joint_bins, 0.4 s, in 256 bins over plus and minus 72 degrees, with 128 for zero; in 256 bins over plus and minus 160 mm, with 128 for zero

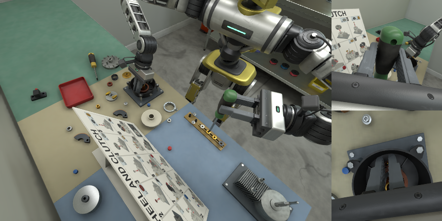R joints 111 55 -123 122 -109 66 81, 433 -236 37, 33 -6 -94, -17 -99 0, 8. L joints 70 72 -63 115 -25 31 -66, 456 130 281, 34 -94 -6, -94 -34 0, 31. Torso joints 384. Base. Camera 741 151 594, -46 -32 -83, -63 77 5

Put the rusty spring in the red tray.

140 132 137 125 146 140 115 0 128 128 128 128 128 128 128 0 128 128 128 128
